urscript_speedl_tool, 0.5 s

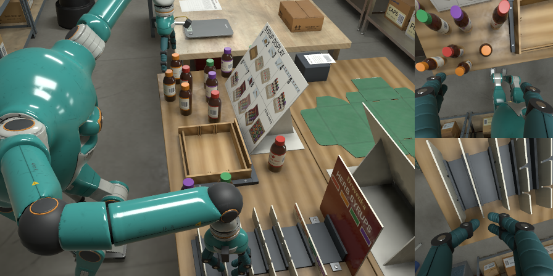R 57 767 417, 9 100 0, 99 -9 -7, 14, tips 0 -16 145, 12 15 147, -12 15 147. L -126 621 1098, 0 100 0, -7 0 -100, 126, tips 0 75 145, 12 -74 147, -12 -74 147. Base. Camera 856, 1 67 74, 100 -1 0

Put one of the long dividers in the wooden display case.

speedl(in_tool([0.000, -0.001, 0.001, 0.00, 0.00, 0.00]), a=5) # right
rq_move(227) # right
set_thumb([0.000, 0.000, 0.000]) # right
set_index([0.000, 0.000, 0.000]) # right
set_middle([0.000, 0.000, 0.000]) # right
speedl(in_tool([0.000, 0.000, 0.000, 0.00, 0.00, 0.00]), a=5) # left
rq_move(0) # left
set_thumb([0.000, 0.000, 0.000]) # left
set_index([0.000, 0.000, 0.000]) # left
set_middle([0.000, 0.000, 0.000]) # left
set_base([0.108, -0.023, 0.438])
